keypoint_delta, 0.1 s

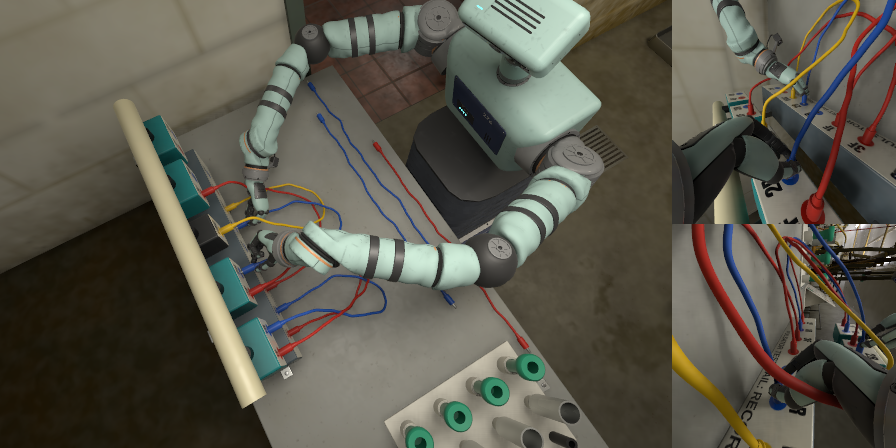R -242 859 316, -57 71 -41, 50 -11 -86, 0, tips 14 32 103, 14 46 105, 5 37 59. L -175 708 167, -55 71 -44, 49 -16 -86, 1, tips 15 -30 105, 14 -49 105, 5 -37 63. Base. Camera 912, -2 94 34, 100 2 0

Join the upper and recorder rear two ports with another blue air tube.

R491503496499499501499499500t501519492i504479490m500500497 L492504494498500504502498496t498492497i501508498m500500498 B500500500
